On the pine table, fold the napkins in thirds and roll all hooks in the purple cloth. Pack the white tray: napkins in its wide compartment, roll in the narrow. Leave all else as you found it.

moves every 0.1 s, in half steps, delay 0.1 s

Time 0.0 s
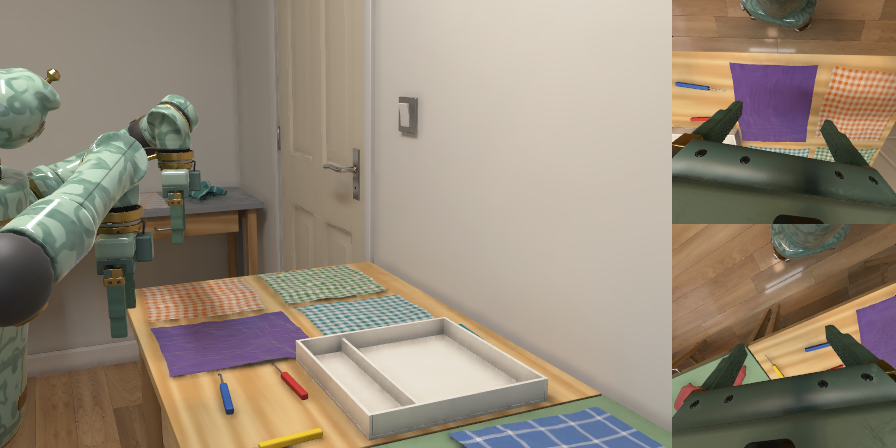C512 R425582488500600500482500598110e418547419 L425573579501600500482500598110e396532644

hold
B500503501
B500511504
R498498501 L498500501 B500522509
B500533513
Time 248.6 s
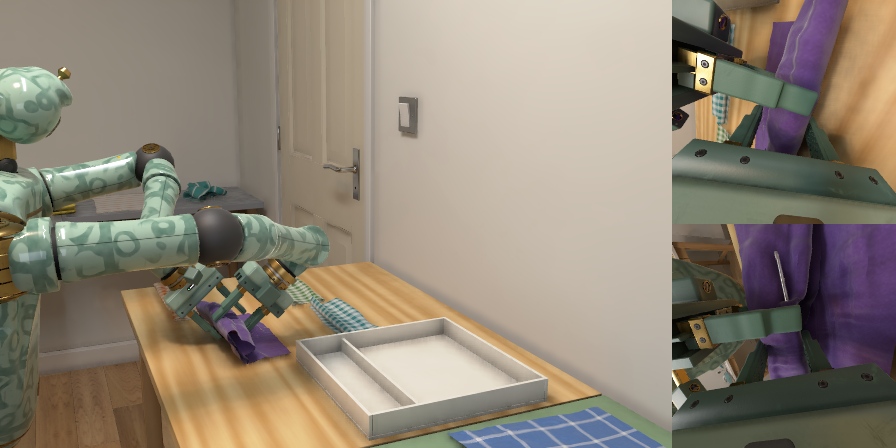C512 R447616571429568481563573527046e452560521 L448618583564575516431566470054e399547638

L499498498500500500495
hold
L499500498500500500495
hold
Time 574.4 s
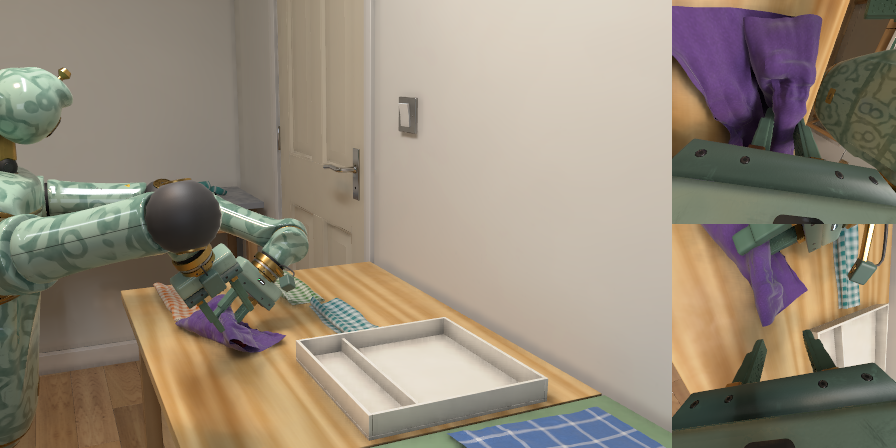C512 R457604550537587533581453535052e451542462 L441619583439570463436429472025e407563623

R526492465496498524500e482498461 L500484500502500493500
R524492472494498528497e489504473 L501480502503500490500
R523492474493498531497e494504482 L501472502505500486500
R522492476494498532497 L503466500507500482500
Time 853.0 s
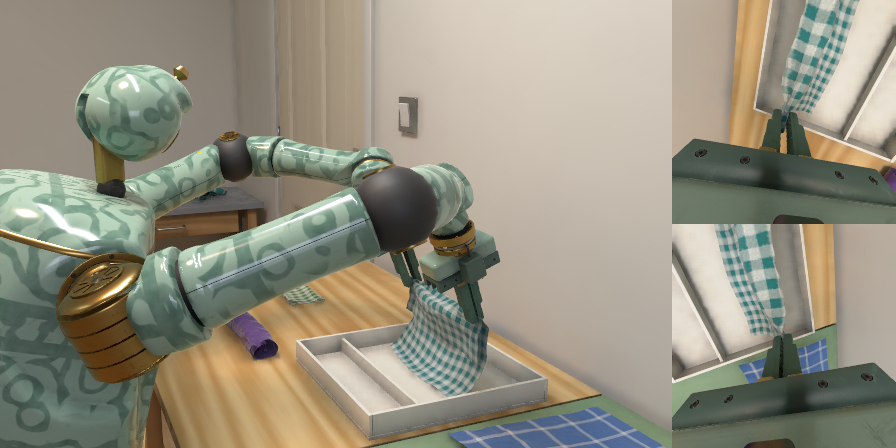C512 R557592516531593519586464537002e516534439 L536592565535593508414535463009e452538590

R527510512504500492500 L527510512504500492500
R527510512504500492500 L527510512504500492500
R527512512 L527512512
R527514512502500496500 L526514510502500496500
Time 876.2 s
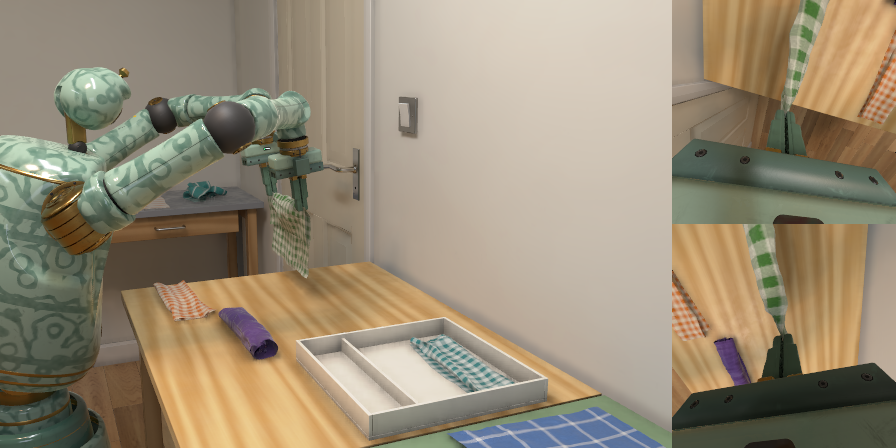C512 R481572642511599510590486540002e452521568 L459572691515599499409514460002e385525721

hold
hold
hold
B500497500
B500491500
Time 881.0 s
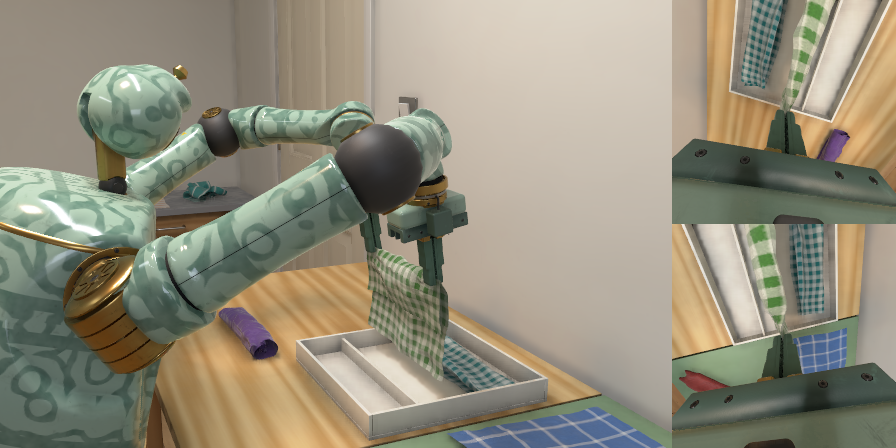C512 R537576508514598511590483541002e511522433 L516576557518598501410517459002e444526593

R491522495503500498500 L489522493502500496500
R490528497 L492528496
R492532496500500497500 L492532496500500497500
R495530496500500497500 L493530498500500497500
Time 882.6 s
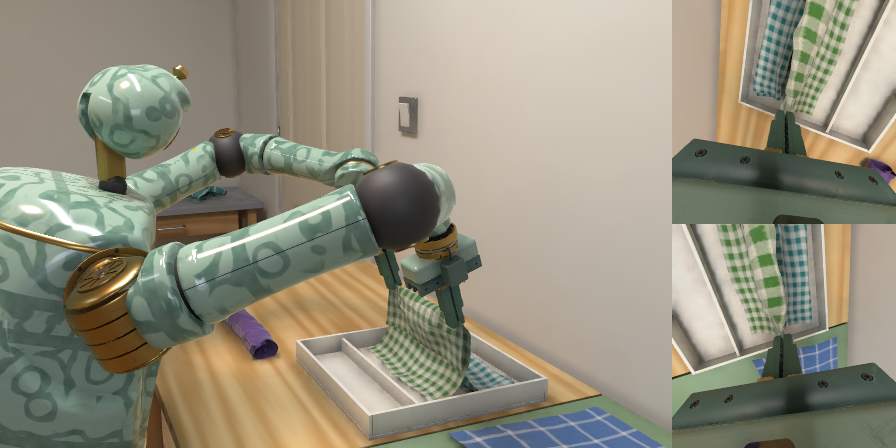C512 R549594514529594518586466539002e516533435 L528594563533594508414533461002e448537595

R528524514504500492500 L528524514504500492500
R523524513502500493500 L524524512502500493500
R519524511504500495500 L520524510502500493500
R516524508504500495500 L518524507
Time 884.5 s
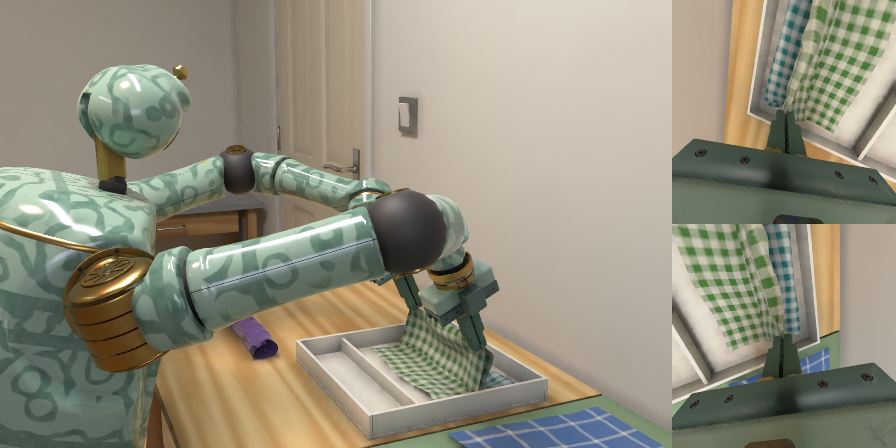C512 R558604518536591522583459537002e519541438 L537604566540591511417541462002e452545594

R502510499500498497500 L502510499500500497500
R497508500 L497510500
R494508499 L493510498
R492510496 L492510496
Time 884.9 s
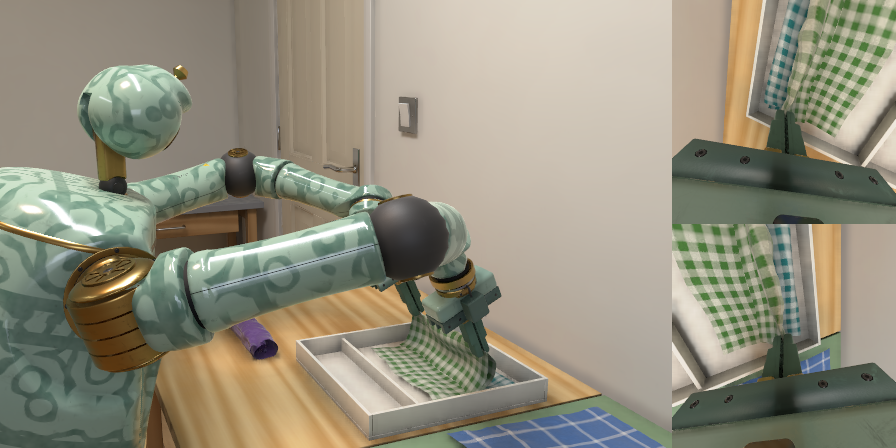C512 R558607517536590522582458538002e519542438 L537607566541591511417542462002e452546594

R488510494 L488508494
R484508492 L484508492
R480508490 L480510490
R477510490 L477512490
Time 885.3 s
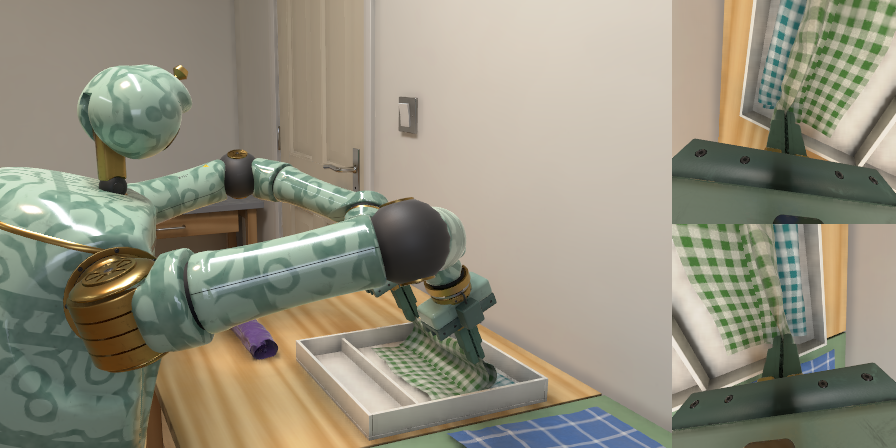C512 R556609516536590522582458538002e519542436 L535609565541590511418542462002e451546596

R476512488 L476512488
R476514488 L476512488
R477516487 L477514490
R477516490 L477516490
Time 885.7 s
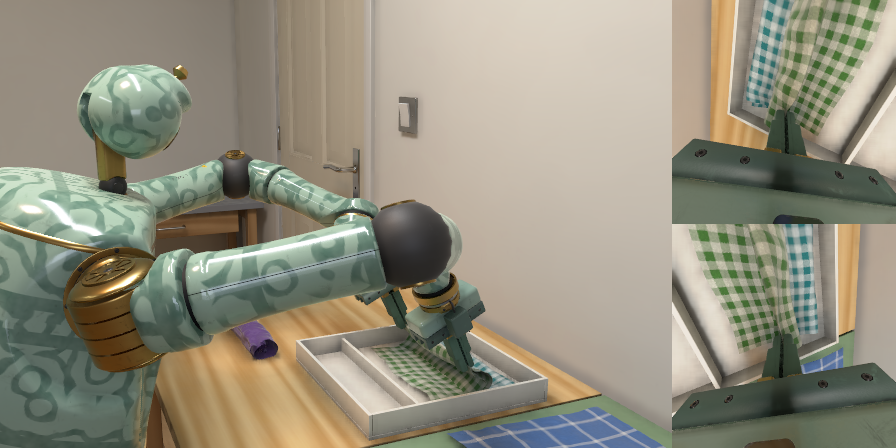C512 R551612514537590522582458538002e519543434 L530612563541590511418542462002e450547598

R478516492 L477518490
R478518492 L478518492
R480518490e499498493 L481518492
R483516491 L484518492
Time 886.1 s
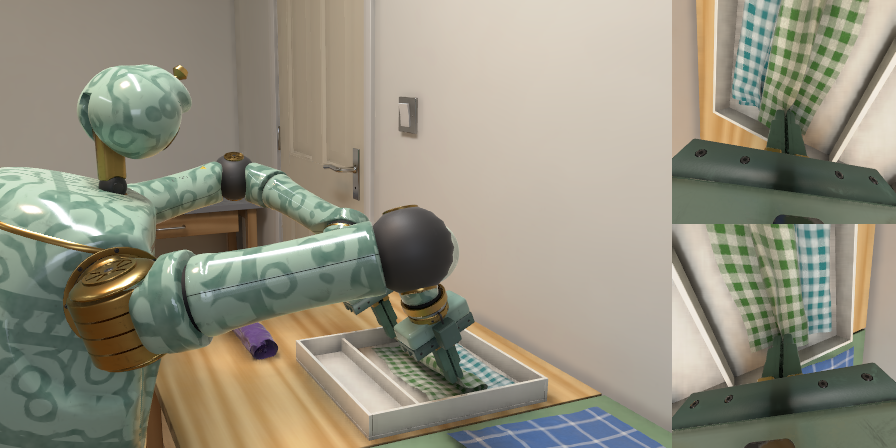C512 R547617512536590522582458538002e519543433 L525616561541590511418542462002e449548599

R485516494 L484516492
R488514494 L488514494
R491512495 L491510495
R492508496 L492508496
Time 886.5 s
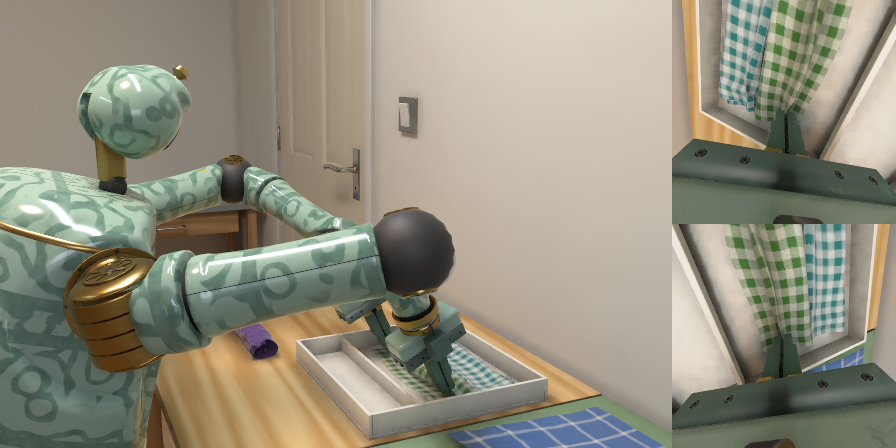C512 R544620511537590522582458538002e520544432 L523620560541591511417542462002e449550599

R493508498 L493508498
R494506499 L494506499
R496504498 L496504498
hold
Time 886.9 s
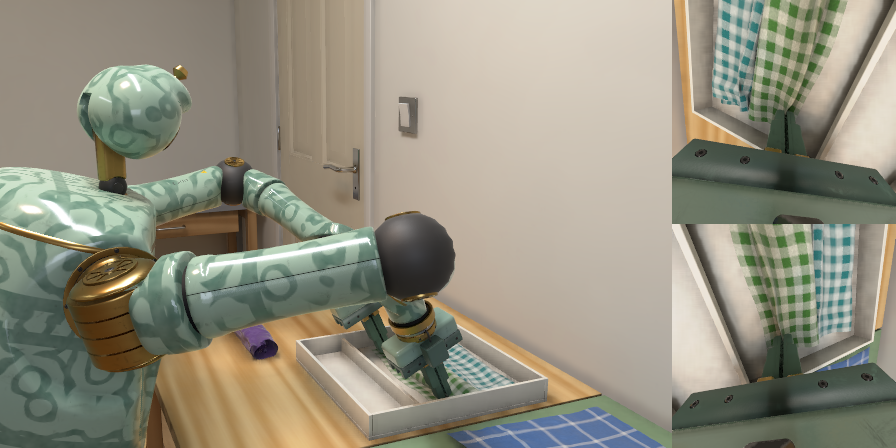C512 R543622510536591522582458538002e520545432 L522622559541590511417542462002e449551600

hold
hold
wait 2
R496500498503500498500 L496500498502500496500
R492500496504500495500 L493500498
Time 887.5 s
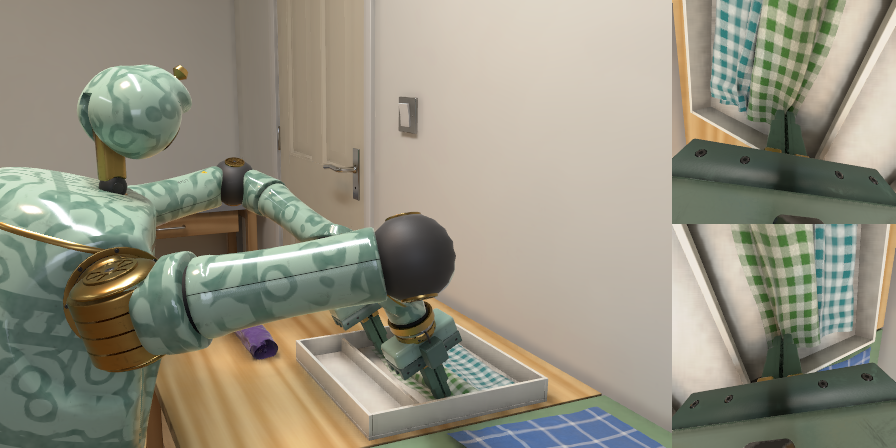C512 R543622510537590522582457538002e520545432 L521622559542590511418543462002e449551600

R489500496 L493500498502500496500
R493500498500500497510 L496498498502500496510
R496498498502500499507 L497496500500500497507
R499496498502500499505 L497494500500500500512
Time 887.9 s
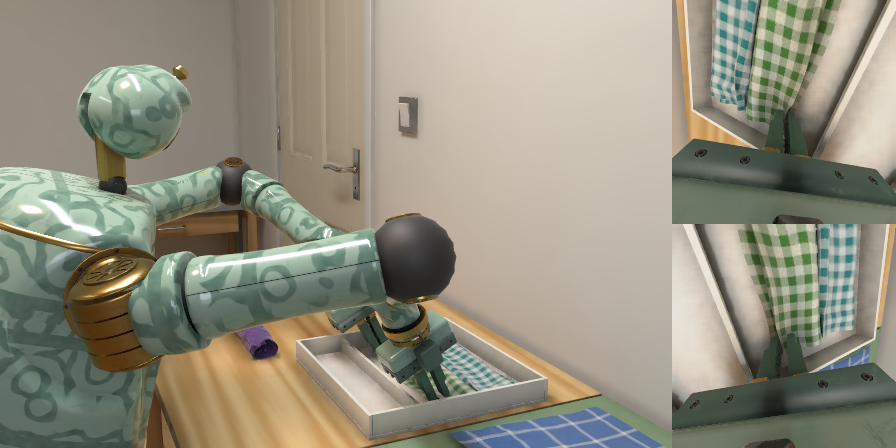C512 R541622510539589523581455537008e520545431 L521622559544589512419545463008e448551600

R500492500 L499494498
R500492500 L499494498
hold
hold
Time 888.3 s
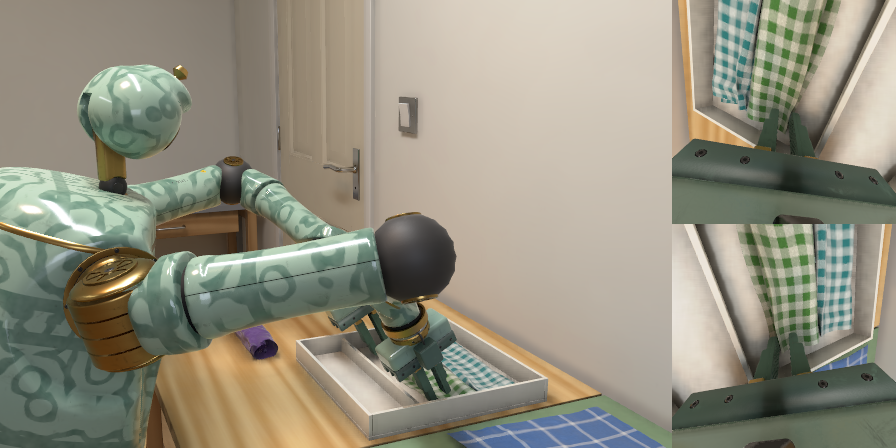C512 R541621510539589524581454537016e520545430 L520621559544589512419545463016e448550600

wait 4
R497496500 L497496500
R496492498498500501500 L496492498
R492488496 L493488498
R491484495500500503500 L492484496500500503500
R488480494498500504500 L489480496498500504500
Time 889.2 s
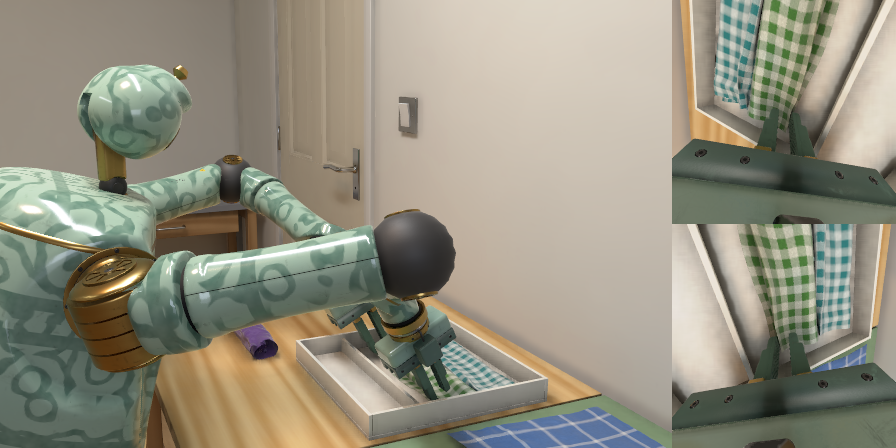C512 R540620509539589523581455537016e519543430 L519619558544589512419545463016e447549600

R488476494498500504500 L488476494498500504500
R485476494498500504500 L485476494498500504500
R484474492496500505500 L484474492496500505500
R481470492495500509500 L481470489496500511500
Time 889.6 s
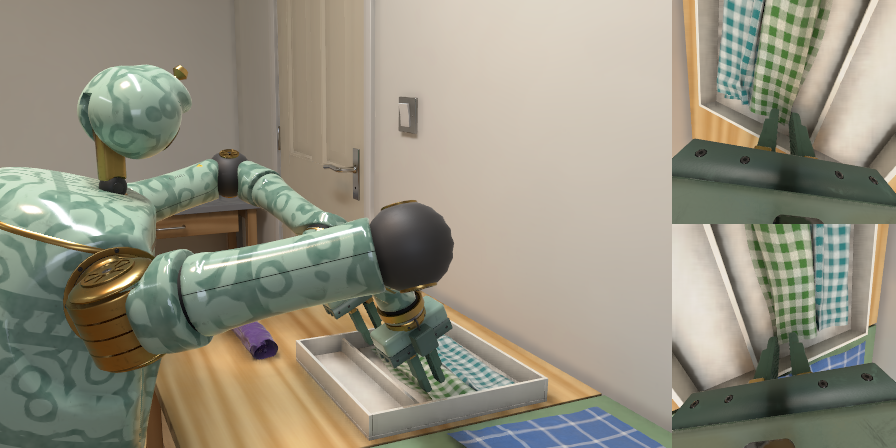C512 R538615508536591522583458538016e518540428 L517615557541591511417542462016e446546601

R477466490492500516500 L476466488492500516500
R473462485489502521500 L472462486492500522500
R472460486488502524500 L470460488490500526500
R474466490490500523500 L474466490490500523500
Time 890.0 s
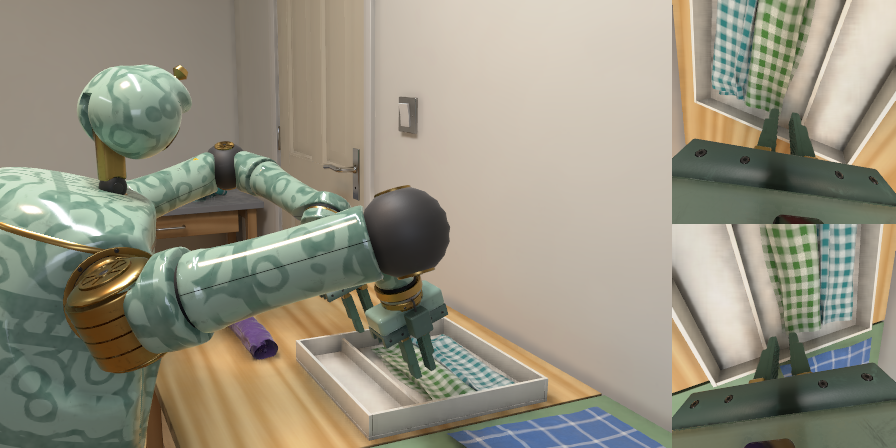C512 R533608506524596516587471539016e517536428 L512607555529596506413529460016e445541600

R481476492491500517500 L480476490492500516500
R489488496495500509500 L488488494496500508500
L495496496498500504500
R499498498
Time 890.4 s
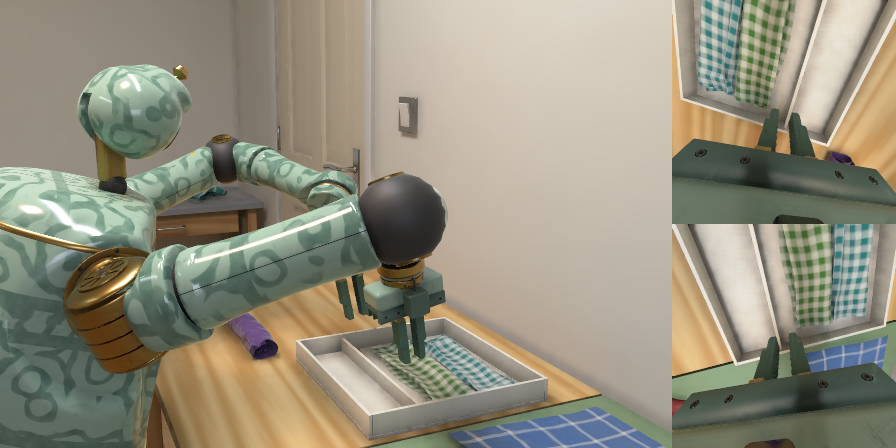C512 R529603504514598512590483541016e516534428 L508603553519598501410518459016e445539600

hold
hold
hold
B500501500
B498505500
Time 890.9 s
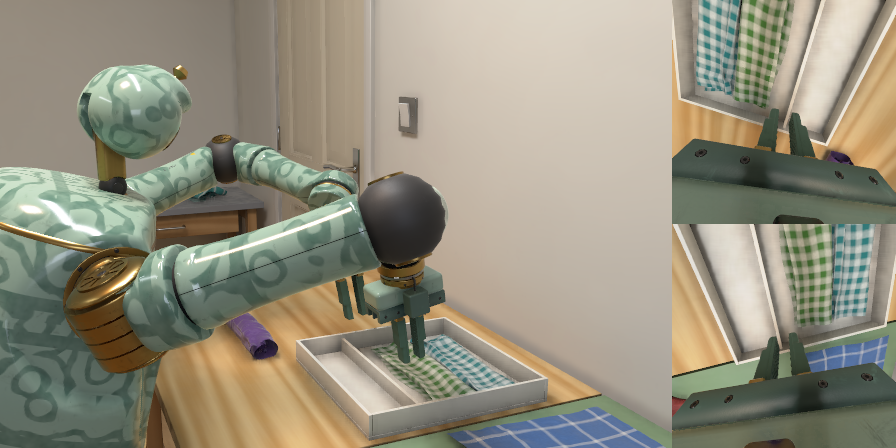C512 R529603504514598512590483541016e516534428 L508603553518598501410517459016e445539600

L498498501 B496510500
B495516500
B493521500
B491527500
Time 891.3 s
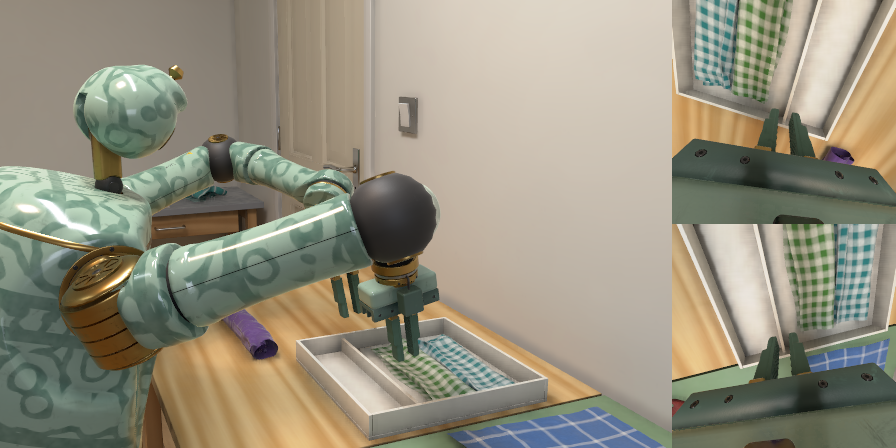C512 R526603508514598512590483541016e512534433 L505603557518598501410517459016e440539605

B489532500
B488536500
B486540500
B485544500
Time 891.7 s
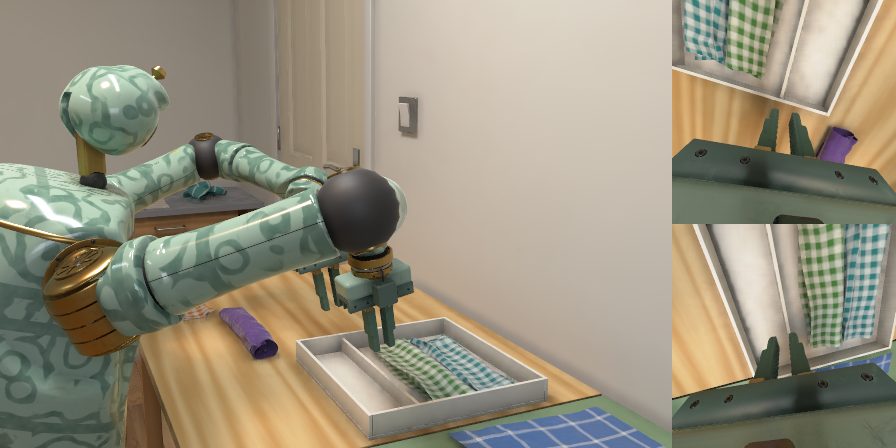C512 R516603519514598512590483541016e501534445 L495603568518598501410517459016e430539616

B484548500
B482551500
B481554500
B481557500
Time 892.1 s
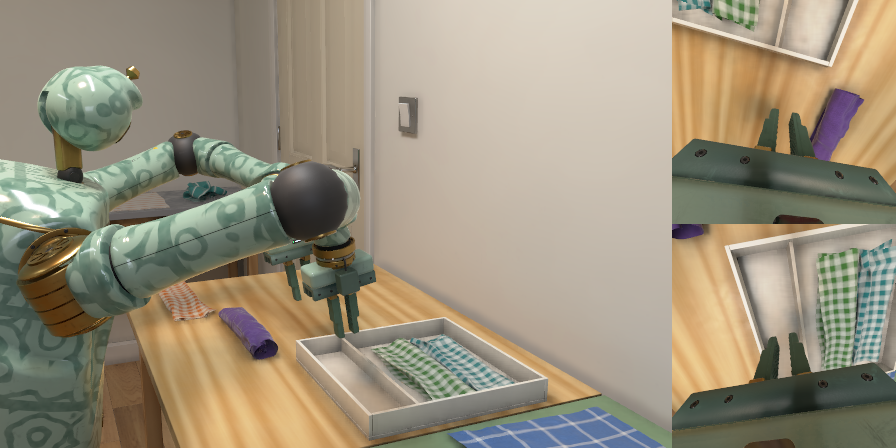C512 R501603535514598512590483541016e485534461 L480604584518598501410517459016e414539633

B480559500
B479560500
B479560500
B480561500
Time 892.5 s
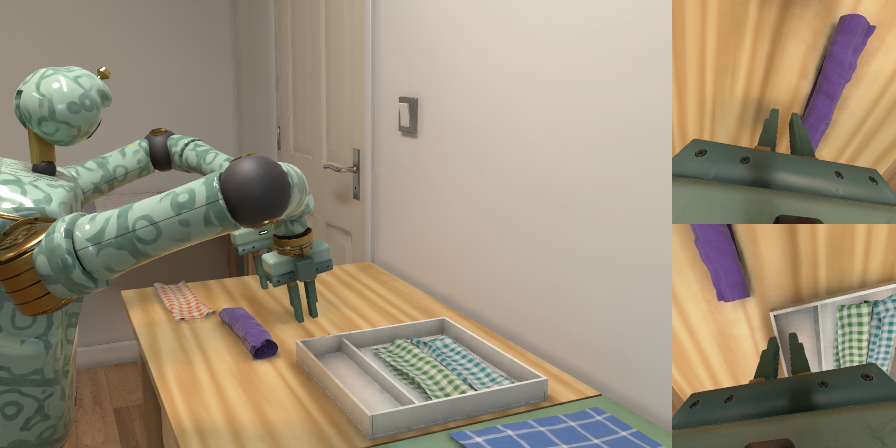C512 R483603554514598512590483541016e467534481 L461603603518598501410517459016e396539653

B480561500
B479560500
B479559500
B480558500
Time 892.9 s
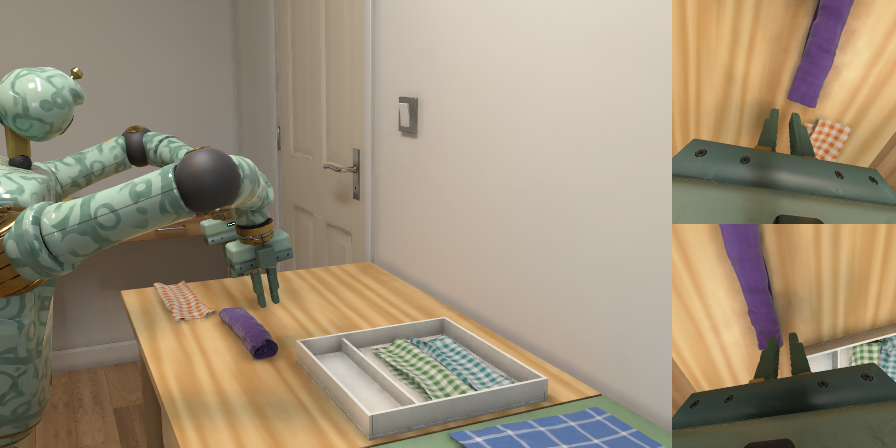C512 R464603574514598512590483541016e449534501 L443604623518598501410517459016e377539672

B482555500
B482552501
B483550500
B484547500
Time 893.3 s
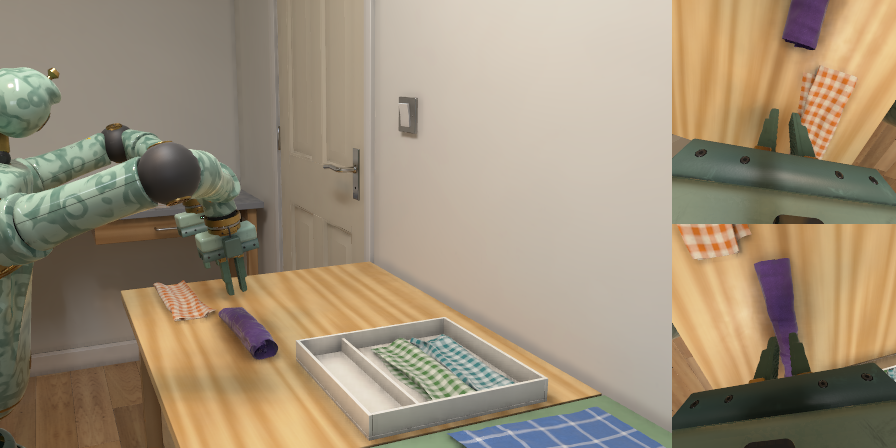C512 R447603592514598512590483541016e432534518 L426604641518598501410517459016e361539690

B486542500
B487538500
B489533500
B490529500
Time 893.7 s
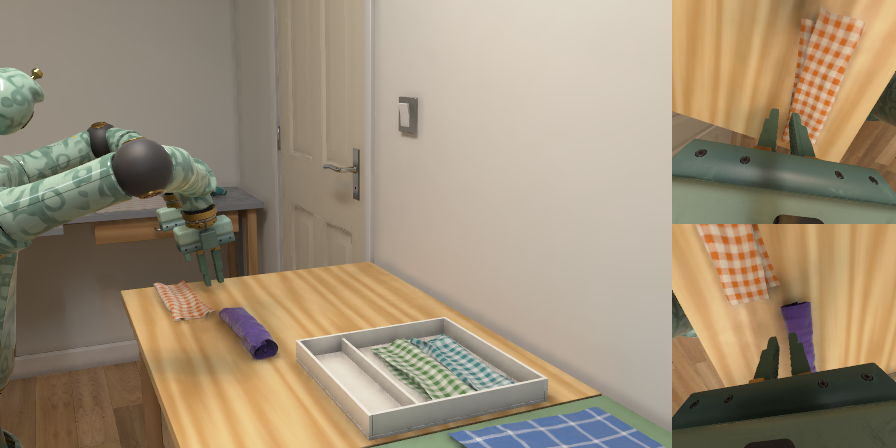C512 R435603606514598512590483541016e420534531 L414603655519598501410517459016e349539703

B492524500
B494518500
B495513500
B497507500
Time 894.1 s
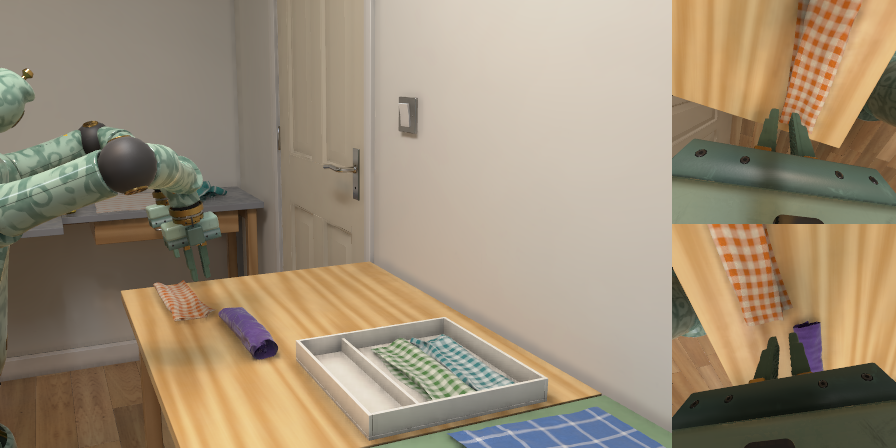C512 R428603613514598511590483541016e414534537 L407603662519598501410517459016e343539709

hold
hold
hold
hold
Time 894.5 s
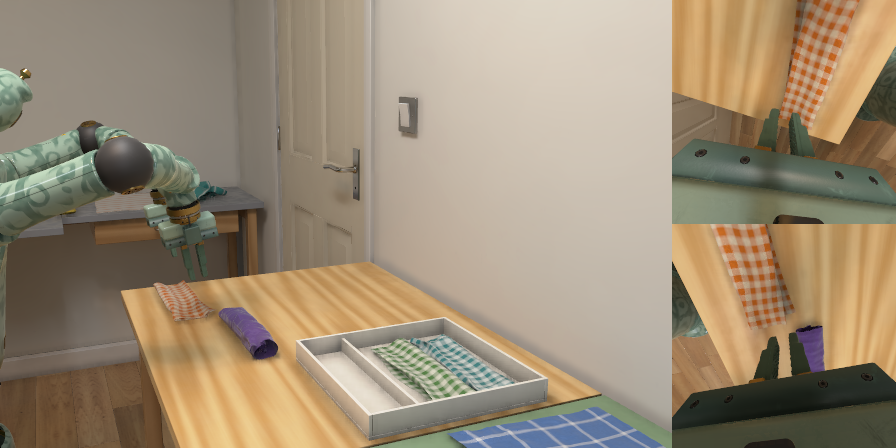C512 R427603614514598512590483541016e414534538 L406603663518598501410517459016e343539710

hold
hold
R479512499496500505506 L479514499496500505506
R460524501496500511511 L458528497496500511511
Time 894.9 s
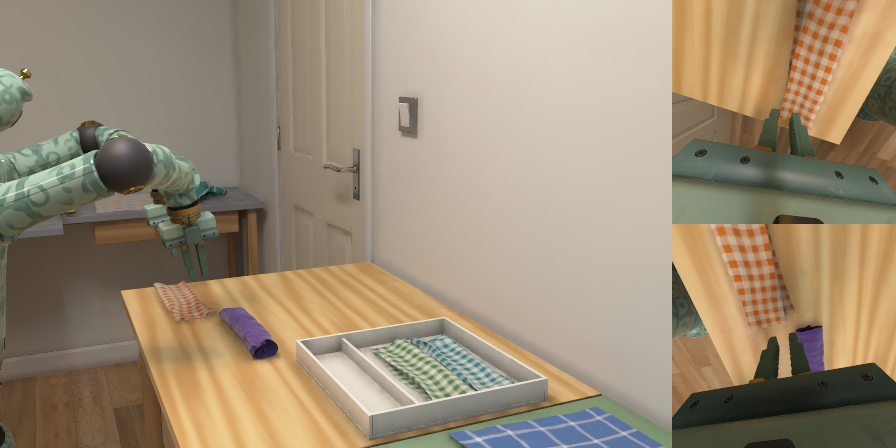C512 R427604614513598511590483541017e414534538 L406604663518598501410517459016e342540710

R454528500495500514500 L450532498494500512500
R458526497494500512504 L455530497494498512503
R462522499496498511500 L459528496494498512500
R467520500496498511503 L463524498496500511503
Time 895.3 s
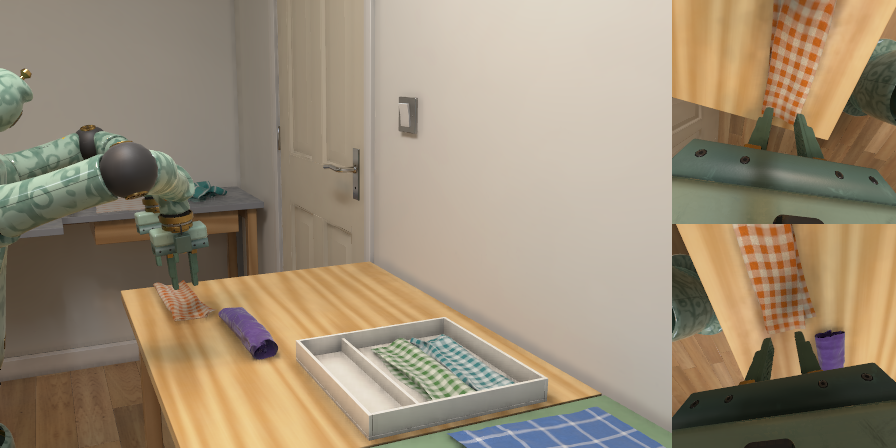C512 R418610614505600507591493541031e415537541 L396611662509599497410507458030e340544714

R472516499496500508500 L470518498496500508500
R477512500498500507500 L476514498498500507500
R484508499 L483510498498500504500
R489504499500500503500 L489506499
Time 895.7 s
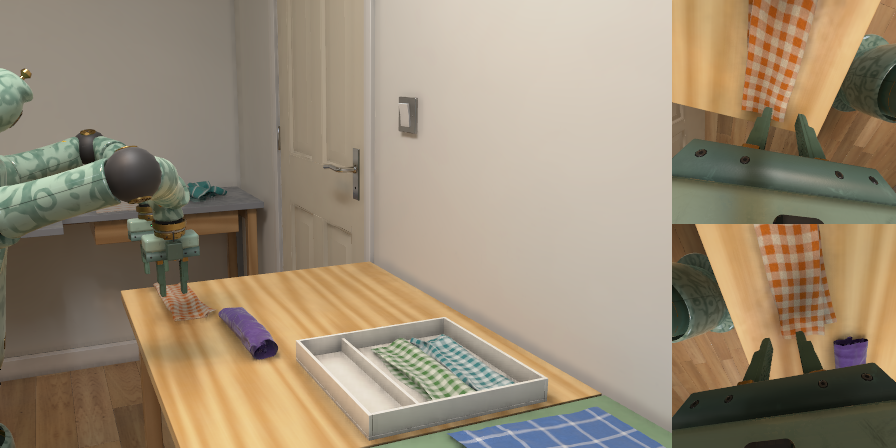C512 R413613614499600505591499542034e416539542 L390615662504600494409501458033e338546715

R494502499 L494502499498500501500
hold
hold
hold
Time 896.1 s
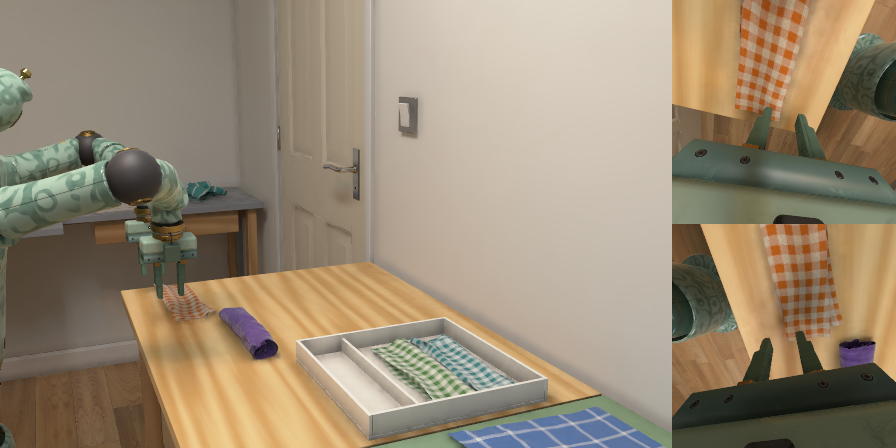C512 R412614614498600505591500542034e416540542 L390615662503600493409500458033e338546716

hold
R515502506500500497500 L515502506502500496500
R533506513502500493500 L531506511505500494500
R539510515504500492500 L538510513504500492500
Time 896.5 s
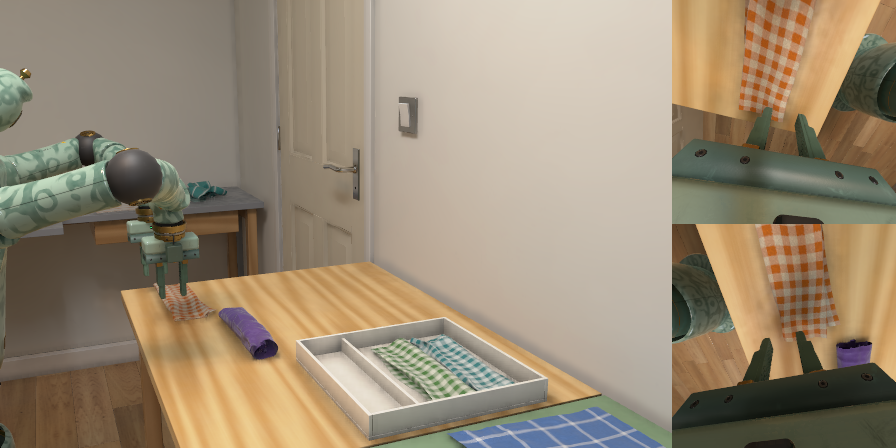C512 R415614615500600506591497542034e416540543 L393616663505600495409503458033e339546715

R538510516505500491500 L539510515504500492500
R536510517505500491500 L538508516505500491500
R538510516503500490500 L539508515504500489500
R539508515503500490500 L538508513504500489500
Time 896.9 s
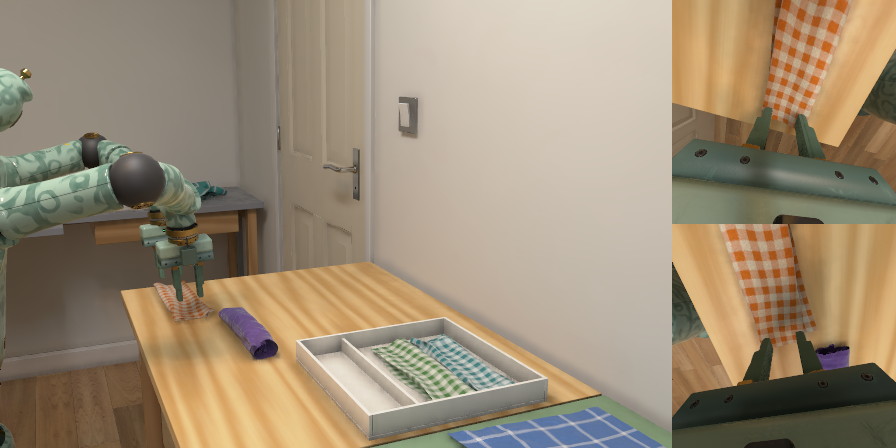C512 R423617619506599509590491542034e417542546 L401618667512599498410510458033e341548713

R537506515505500491500 L535508513504500492500
R520504510 L522504508
R508502504 L507500502500500497500
hold
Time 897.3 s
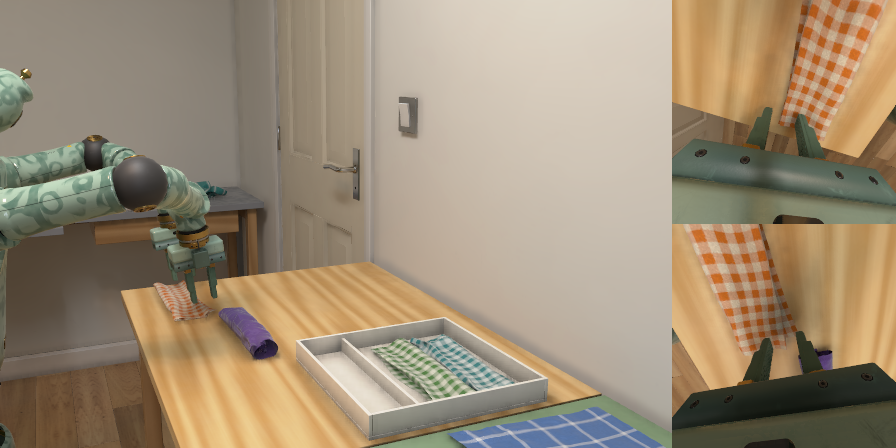C512 R429618621510599511590486541034e417543547 L406619668515599499410514458033e343549712

hold
L499500498
R497504500 L499504498
R497508500 L500506500
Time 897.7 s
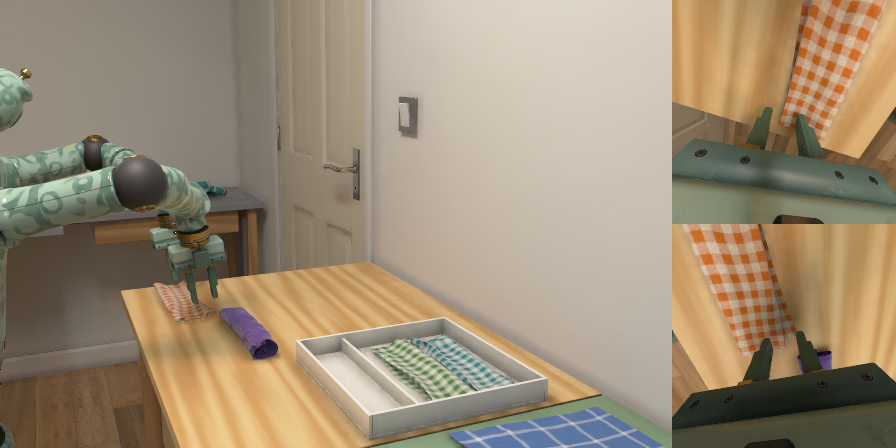C512 R429618621510599511590486541034e417543547 L406620668516599499410514458033e343549712

R499510498 L500508500
R499510498 L499508498
R499510498 L497508500
R497510500 L497508500
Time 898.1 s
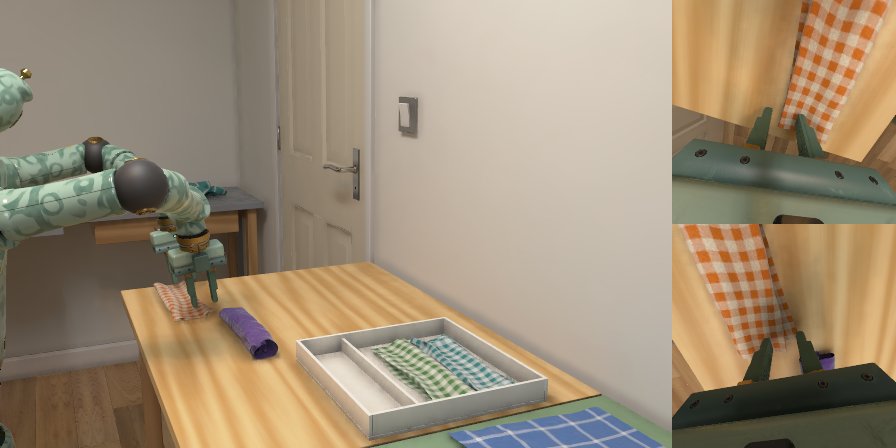C512 R429621621510599511590486542034e417545547 L406622668516599499410514458033e343550712

R498510501 L498508501
R500510500 L500508500
R500510500 L500508500
R499510498 L499508498
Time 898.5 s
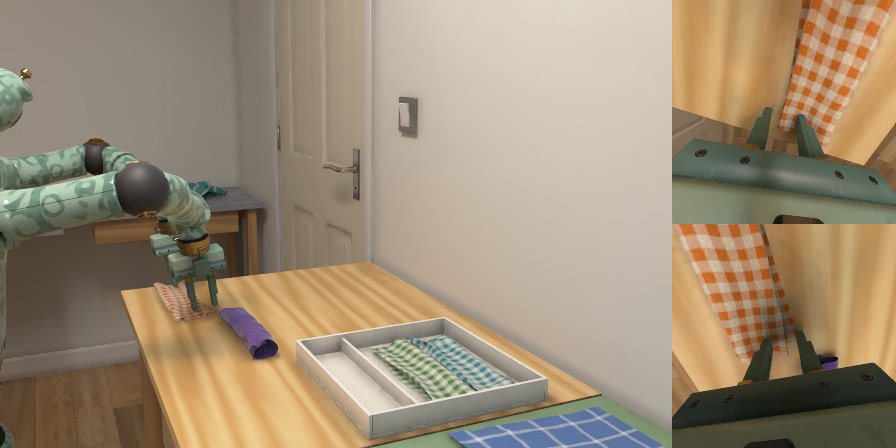C512 R429623621510599511590486541034e418546547 L406624669516599499410514458033e343551712

R499510498 L499506498
hold
hold
R497500500500500500496 L497500500500500500496
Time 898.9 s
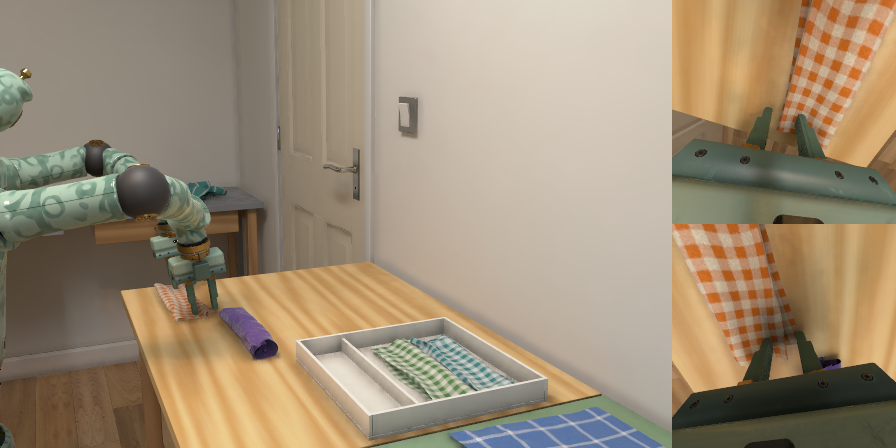C512 R429625621510599511590486542034e418547547 L406625668516599499410514458033e343552712

R496500498 L496500498
R496500498500500500496 L496500498500500500496
R496500498 L496500498500500500496
R496500498500500500496 L496500498500500500496
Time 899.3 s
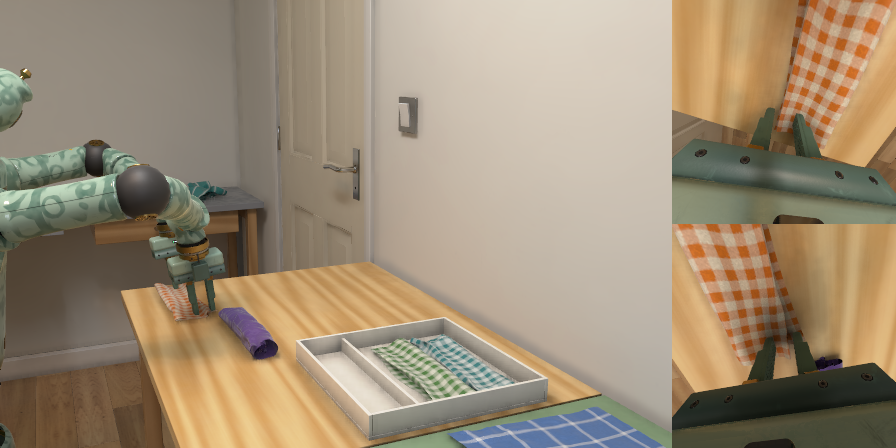C512 R428625621510599511590486542026e418547547 L406625668515599499410514458025e343552712

R495500496 L496500498500500500496
R496500498500500500496 L496500498500500500496
R496500498 L496500498500500500496
R494500499500500500496 L494500499500500500496
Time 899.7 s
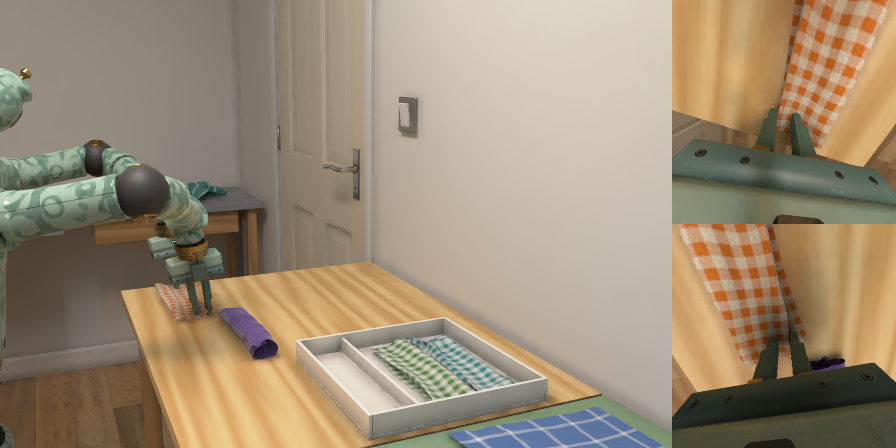C512 R427625620510599511590486542017e418547547 L405625668515599499410514458017e343552713

L496500498500500500496
R496500498500500500496 L496500498500500500496
L496500498500500500497
R497498500500500500497 L497500500502500499497
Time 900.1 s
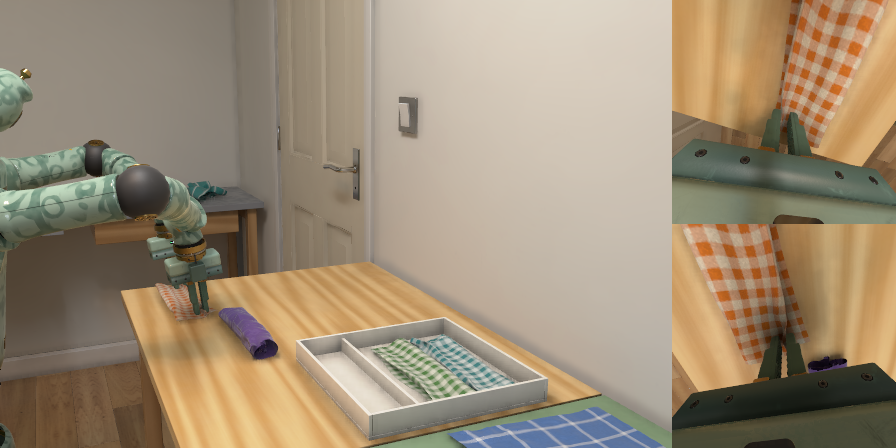C512 R427625620510599511590486541009e418547547 L404625668515599499410513458010e343552713

R497498500
R499498498500500500497 L499498498500500500497
hold
hold
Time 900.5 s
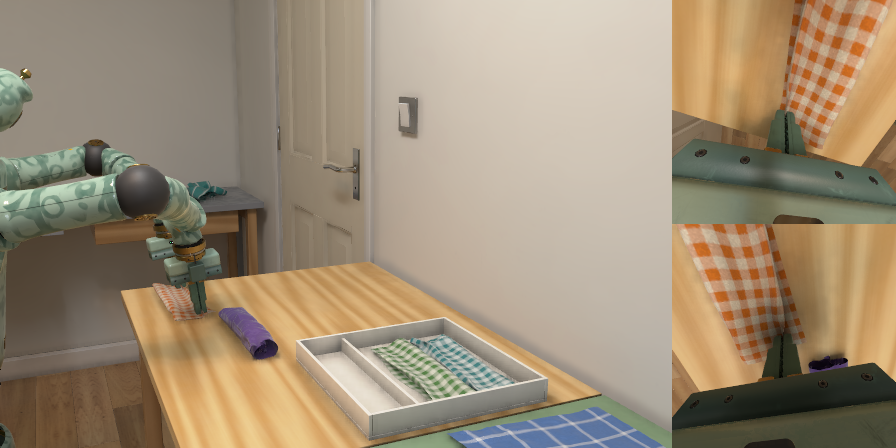C512 R427625620510599511590486541002e418547547 L404625667515599500410514458002e343552713

R498500501502500499505 L500500500
R498496501 L500496500
R497490500 L497490500
R498484497 L496484498
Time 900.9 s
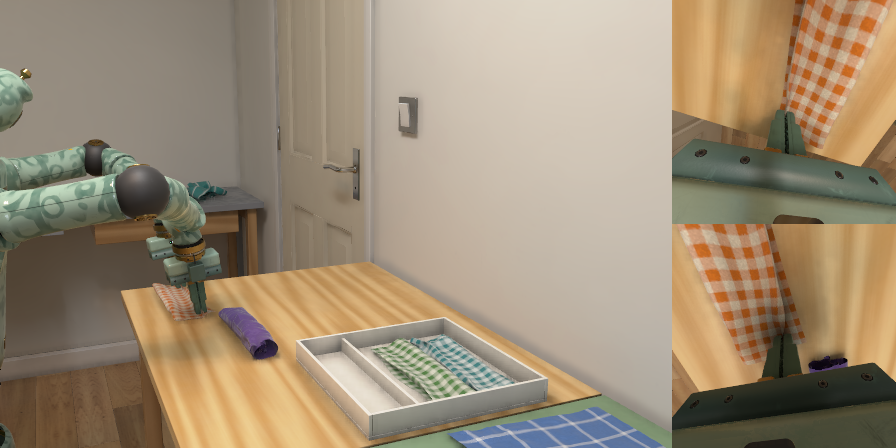C512 R426624620511599511590486541002e418546546 L404624668515599500410514458002e343551713

R498480497 L496480498
R496476498 L496476498
R497472500 L496474498
R497470500 L497470500
